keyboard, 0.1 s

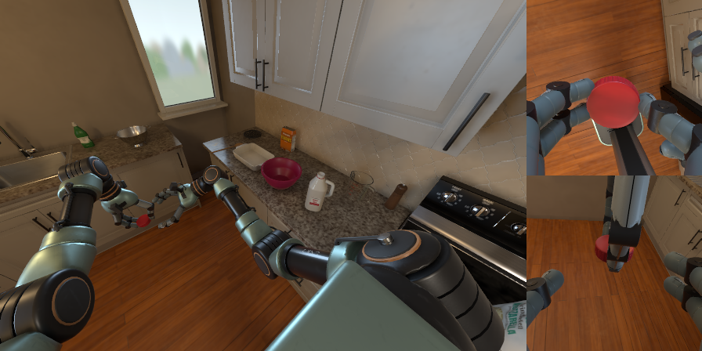R -364 495 404, -85 42 -31, -44 -25 87, 86, tips 0 -53 145, 12 50 147, -12 51 147. L -422 509 383, 14 98 13, 92 -17 36, 35, tips 0 27 145, 12 -24 146, -12 -26 146. Camera 797, 0 63 78, 100 0 0

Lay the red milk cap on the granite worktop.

R> a10 f2 s5 x14 thumb 0 1 0 index 0 -3 0 middle 0 -3 0 L> x15
